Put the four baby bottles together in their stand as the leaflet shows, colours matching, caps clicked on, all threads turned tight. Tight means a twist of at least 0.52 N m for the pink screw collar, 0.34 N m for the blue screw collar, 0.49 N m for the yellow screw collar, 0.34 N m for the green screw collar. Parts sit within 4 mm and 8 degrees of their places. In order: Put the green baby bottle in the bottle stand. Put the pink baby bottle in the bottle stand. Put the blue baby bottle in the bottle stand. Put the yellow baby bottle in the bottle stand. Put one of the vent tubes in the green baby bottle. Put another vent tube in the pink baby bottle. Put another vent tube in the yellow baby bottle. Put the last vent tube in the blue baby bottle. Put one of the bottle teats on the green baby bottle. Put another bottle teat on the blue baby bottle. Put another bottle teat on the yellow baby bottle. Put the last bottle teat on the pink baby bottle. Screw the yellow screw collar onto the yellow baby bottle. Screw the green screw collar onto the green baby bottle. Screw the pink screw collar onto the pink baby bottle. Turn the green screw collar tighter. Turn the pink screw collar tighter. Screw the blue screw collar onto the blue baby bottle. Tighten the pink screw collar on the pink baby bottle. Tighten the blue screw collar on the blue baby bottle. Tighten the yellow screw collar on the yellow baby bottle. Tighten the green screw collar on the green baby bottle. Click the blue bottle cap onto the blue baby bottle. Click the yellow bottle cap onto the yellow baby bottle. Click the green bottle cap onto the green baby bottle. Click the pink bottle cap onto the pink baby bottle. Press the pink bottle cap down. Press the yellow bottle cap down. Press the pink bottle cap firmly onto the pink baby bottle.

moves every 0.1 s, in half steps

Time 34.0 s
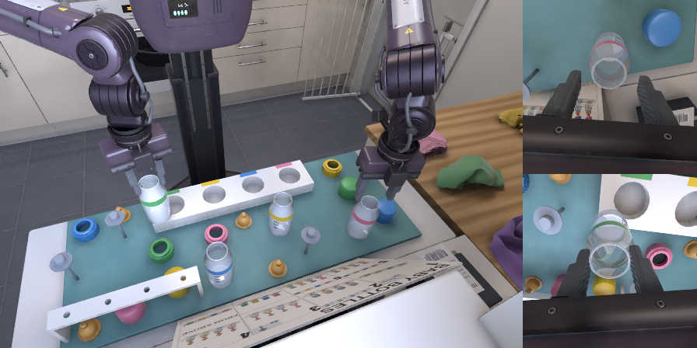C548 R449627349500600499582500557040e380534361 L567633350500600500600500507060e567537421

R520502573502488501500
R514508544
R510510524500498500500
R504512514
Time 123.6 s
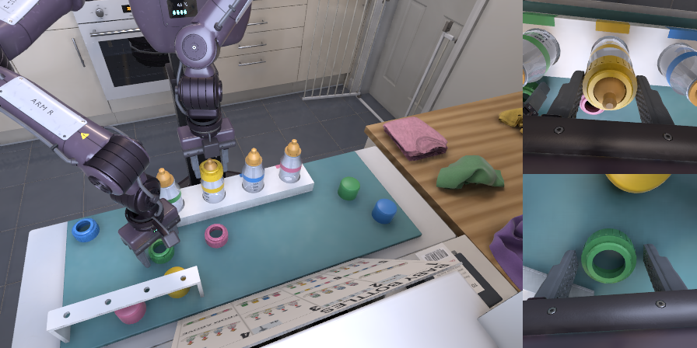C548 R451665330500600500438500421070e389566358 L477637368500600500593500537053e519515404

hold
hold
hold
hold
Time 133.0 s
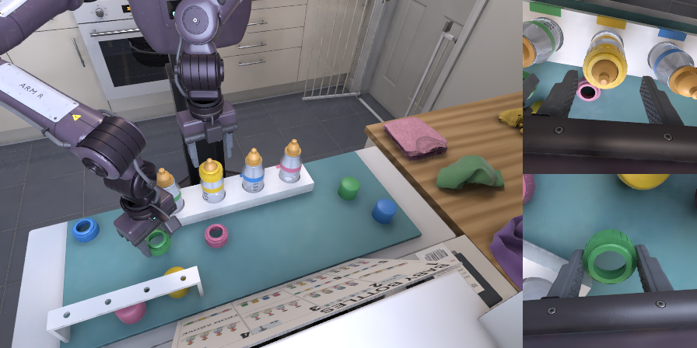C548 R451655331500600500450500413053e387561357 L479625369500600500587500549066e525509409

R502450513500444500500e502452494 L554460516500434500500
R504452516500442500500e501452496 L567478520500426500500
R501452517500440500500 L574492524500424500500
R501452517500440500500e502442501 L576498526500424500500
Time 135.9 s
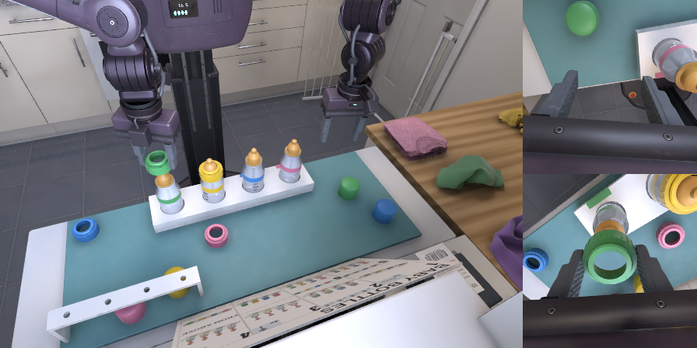C548 R452622358500600500599500488053e383525363 L552626389500600500401500489066e582530452

hold
hold
R499510504
R501522504
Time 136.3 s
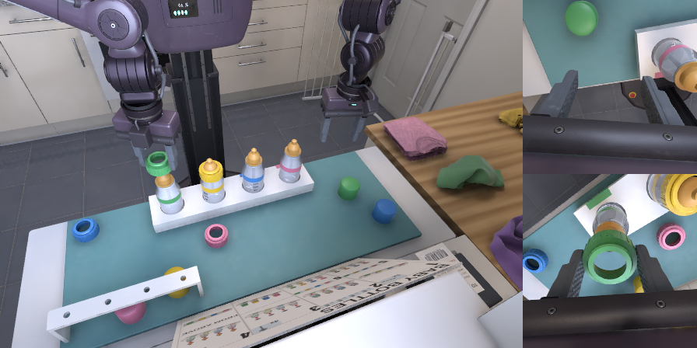C548 R452624358500600500599500488053e383526362 L552626389500600500401500489066e582530452

R501536504
R499546504
R499548502
R498542501
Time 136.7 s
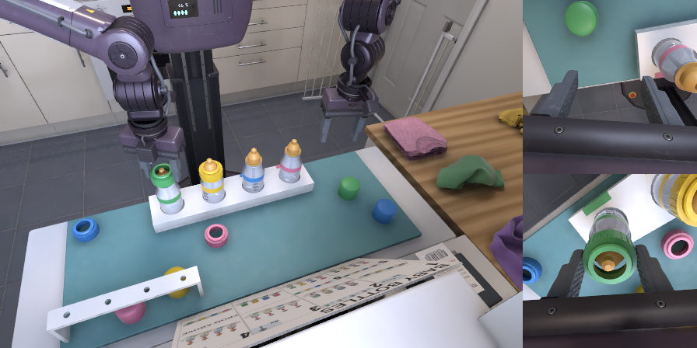C548 R452634359500600500599500488053e386530360 L552626389500600500401500489066e582530452

R498530501
R499516502
R499506502 L498498501
hold
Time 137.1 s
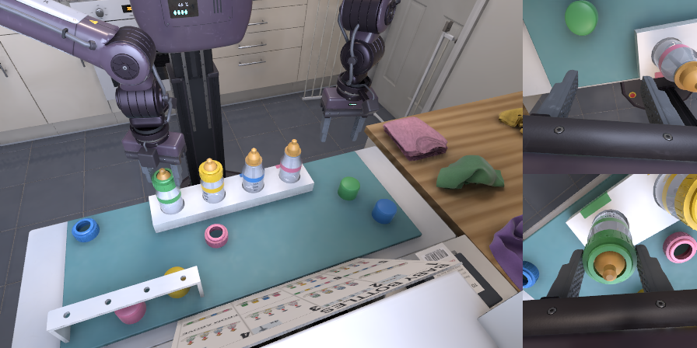C548 R452636359500600500599500488053e387532359 L552626390500600500401500489066e582529452

hold
hold
R498508501500514500500 L499500502500500500504
R498510501500534500500
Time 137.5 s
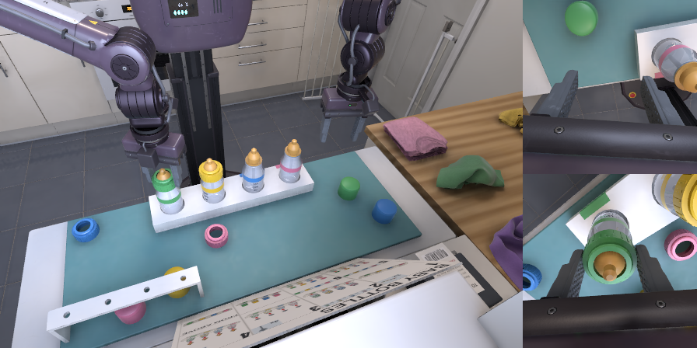C548 R452636359500600500598500481053e387532359 L552627390500600500401500489066e582530451

R498510501500566500500 L498498501
R498510501500592500500e499516496
R498510501501602498500e499516498
R497510503500604500500
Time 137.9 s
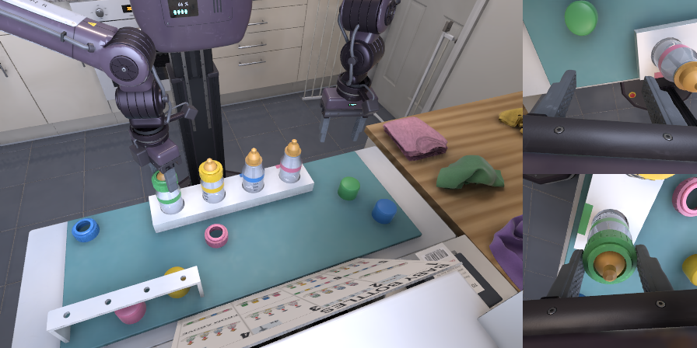C548 R452636358500600500565500424053e386535359 L552626390500600500401500489070e582529451

R497510503500604500500
R497510503500604500500 L496498499
R497510503500604500500 L486498492501498498500
R498510501501604498500e496516499 L470500481501494498500
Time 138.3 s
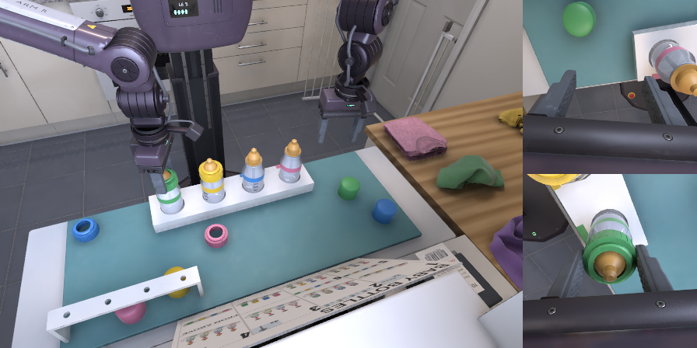C548 R452637359500600500492500400053e384539358 L550626388500600500401500487070e581529450

R498510501501606498500 L449502468500488500500
R498508501501606498500 L433504458500480500500
R498508501500604500500 L421514448500476500500e458500415
R499508502500604500500 L414524444500474500500e451506411
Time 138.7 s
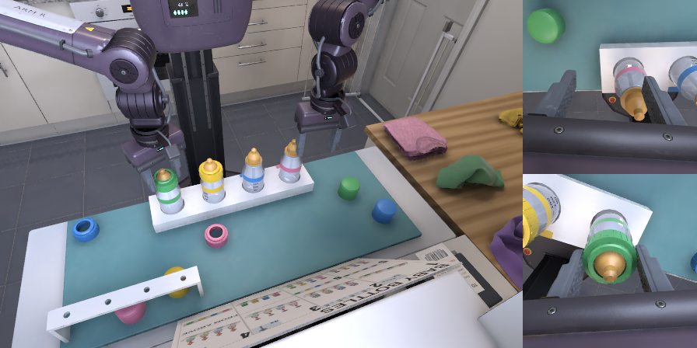C548 R452637358499600500424500435053e383542358 L535629378500600501404500472070e575529435

R499508504500604500500e502502499 L412530443498474499500e447518412
R497508503499604498500e504494499 L412534445498474499500e441526416
R498508501498604499500e502504499 L412534443499474502500
R499508502500606500500e499514498 L412532443499472502500
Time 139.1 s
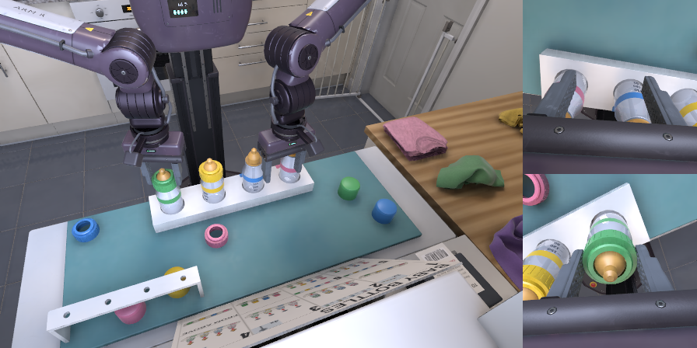C548 R452637359500600500400500508053e383542358 L516637365500600501412500453070e562534416

R499508502500606500500e501504498 L414532444498472499500
R499508502500604500500e502494499 L414534444498474499500
R499508502500604500500e501502498 L414534444498474499500
R499508504498604499500e501514498 L414532444500474500500
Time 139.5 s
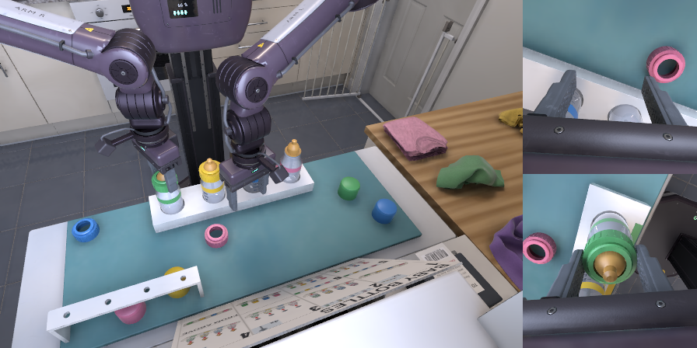C548 R452637358500600500436500577053e384542358 L497644352500600500423501436070e544542403

R499506504498604499500e502504499 L416534446500474500500
R499506502500604500500e502496499 L423536450498476499500
R499506502500604500500 L446532465498480501500
R499506502498606499500e498514499 L470528481498488501500
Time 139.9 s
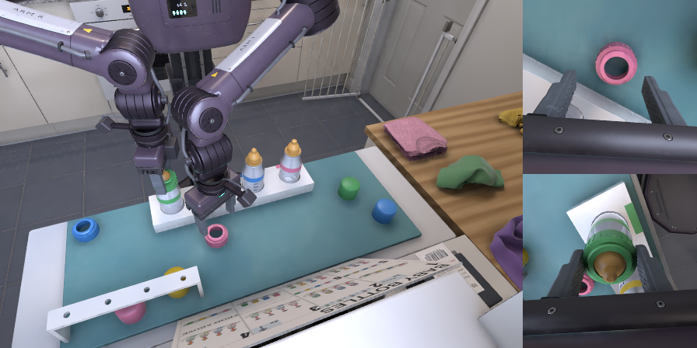C548 R452637358500600500509500600053e383542358 L482652342500600501435500424070e524551396

R499506502500606500500e500500500 L490522491498492499500
R499506502500604500500e506494500 L497516495
R499506502499604502500 L501508498498498499500
R499506502500602500500
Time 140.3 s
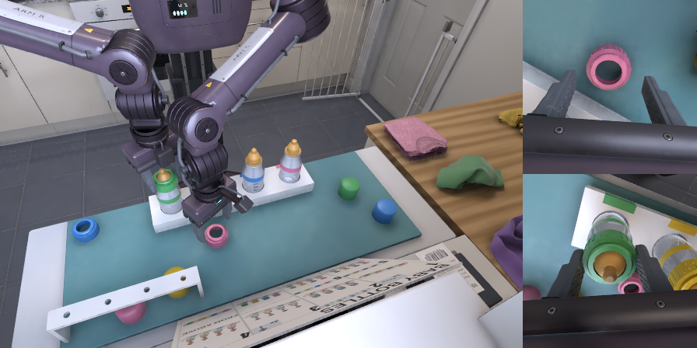C548 R452637358500600500577500564053e383542358 L481655341500600500438500422070e521555396

R499506504498592499500e496512499 L501500502
R499506504498576499500
R499506502499546502500
hold
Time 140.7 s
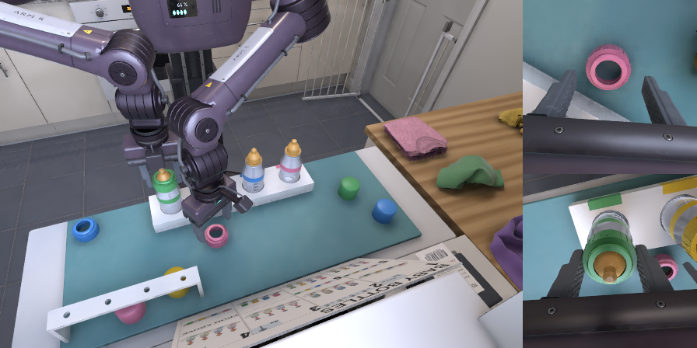C548 R452637358500600500597500524053e383544358 L480655341500600500438500422070e521554396

R499504502500504500500
hold
hold
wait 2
L503498503
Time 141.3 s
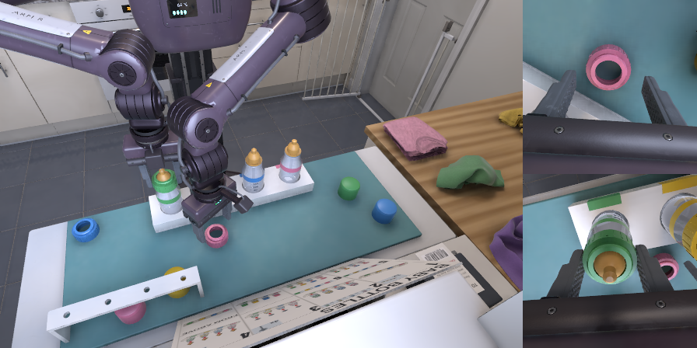C548 R452637358500600500597500524053e383544358 L481655341500600500438500422070e521554396

L505498504
hold
hold
hold
L501512504
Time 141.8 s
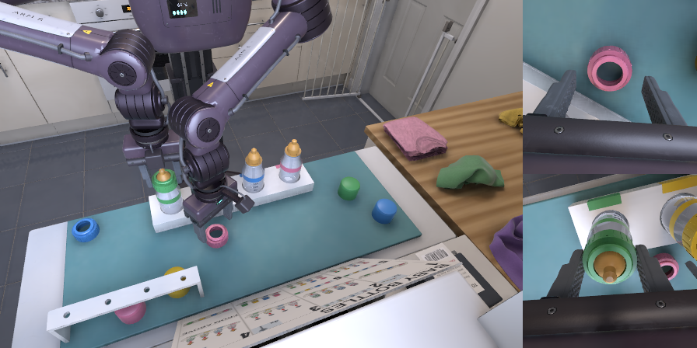C548 R452637358500600500597500524053e383544358 L481655341500600500438500422070e521554396

L501524504
L501536504
L501540502
L501532502
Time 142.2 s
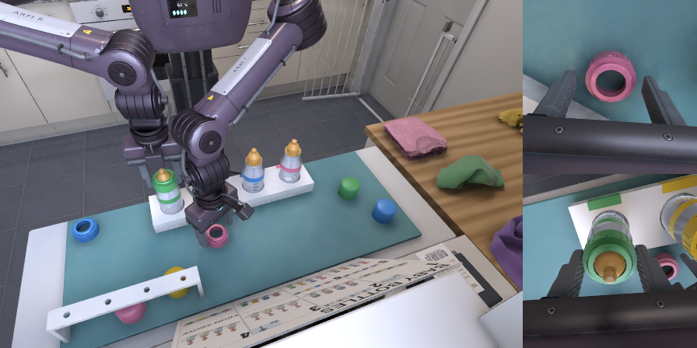C548 R452637358500600500597500524053e383544358 L481663341500600500438500422070e519559396

L501518502
L501508502
hold
hold
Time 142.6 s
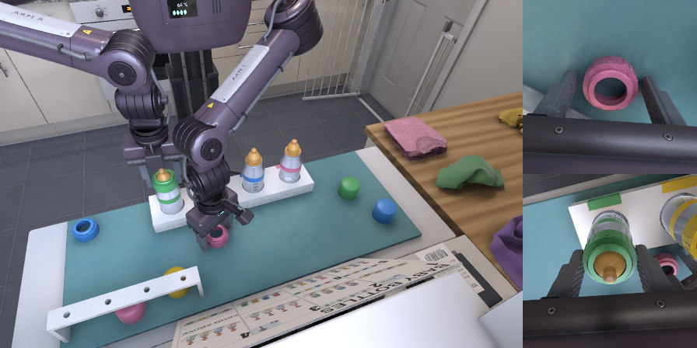C548 R452637358500600500597500524053e383544358 L481665341500600500438500422070e518561396

R499506504499500502513 L501498502500500500460
L501498502500500500460
L501498502500500500460
R498504501500500500500
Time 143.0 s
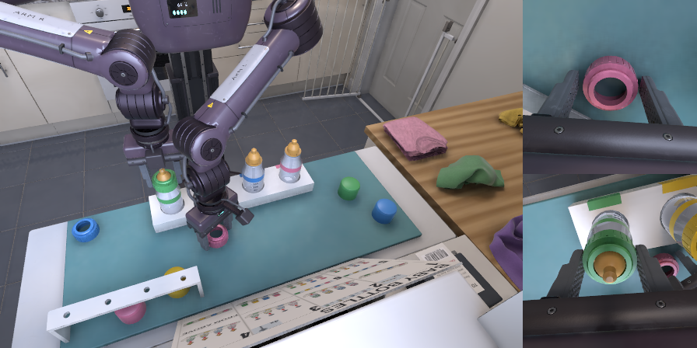C548 R452637359500600500597500524054e383544358 L481665341501600500438500422058e518561396

L501498502500500500460
R499502502 L501498502500500500460
R501498504500498500500 L501496502499500502490
R501494504500484500500 L503486505499500502490
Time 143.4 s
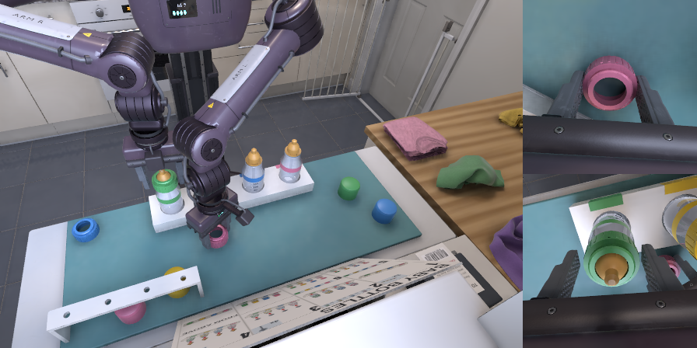C548 R451638358500600500597500526066e383544358 L481665341500600500438500422053e519561396

R501492502500466500500 L506474508500498500490
R501494502498436499500e508488500 L511464514500490500500
R501498502498410499500 L515456519500480500500
R503498503500398500500 L520452523500466500500
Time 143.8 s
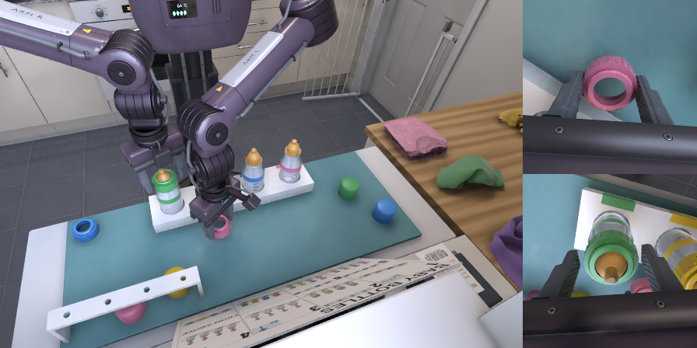C548 R452637358501600500569500572066e383542358 L483656344500600500447500415053e525556396

R501498504499396502500e509486498 L525454528500452500500
R501498502499396502500 L527454529500446500500e545482509
R501498502500396500500 L527454529502444501500e539470509
R499500504500396500500 L525456528502444501500e535460510
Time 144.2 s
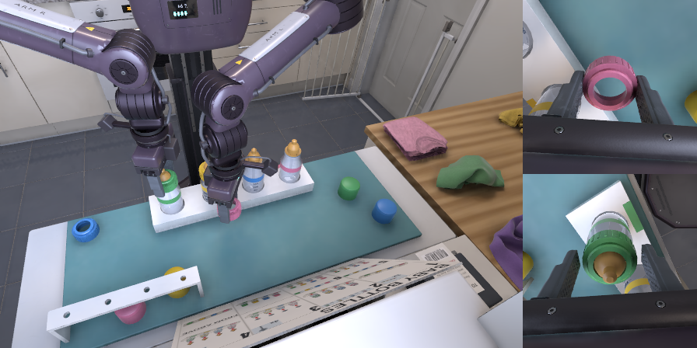C548 R452637358500600500497500600066e384539359 L489647349500600500486500401053e536551399

R499500504500396500500 L526456531500444500500e532458513
R501498502500394500500 L526454531500446500500e531456515
R501498502498394499500 L526456531502446501500e532464518
R501498502498396499500 L527456529502444501500e526460518
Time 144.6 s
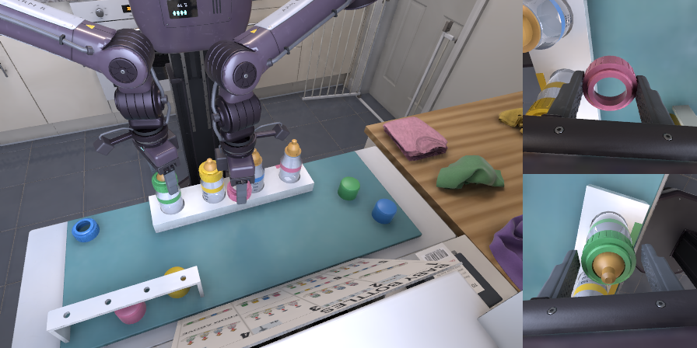C548 R452637359500600500426500567066e385536359 L495637355500600500528500404053e544541403

R501498502499396502500 L527456529500444500500e527464520
R501498502500396500500 L527454529500444500500e527464522
R501498502500396500500 L526456531502444501500e528464525
R499500502500396500500 L530458532502444501500e526464526
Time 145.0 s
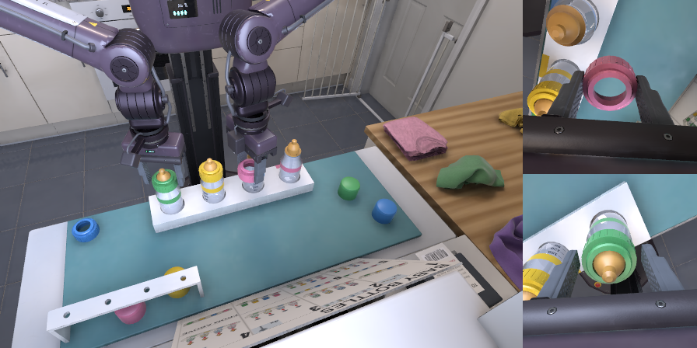C548 R452637359500600500400500493066e387532359 L501627361500600500565500424053e551533408

R499500502500396500500 L532464534500444500500e531474530
R501498502500396500500 L535472537500446500500e532476532
R501498502498396499500e502502499 L538480540502446501500e532478534
R501498502500396500500 L540486543500444500500e536490535
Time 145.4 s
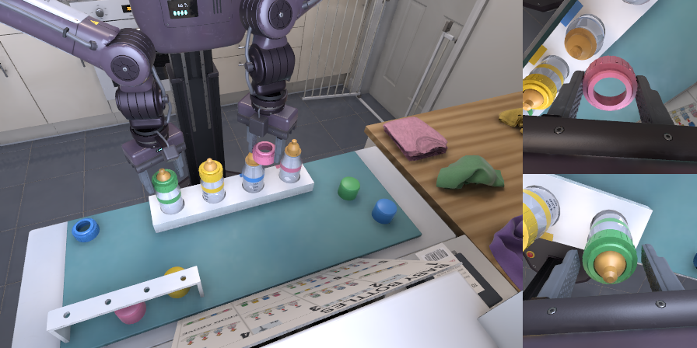C548 R452637359500600500435500424066e388530360 L509622369500600500591500458053e558526416

R499500502500396500500 L540490543500444500500e539502536
R500498500500396500500e499506498 L540490543500444500500
R499498504500396500500 L540490543500446500500
R499500502500396500500 L540490543500446500500e529490542
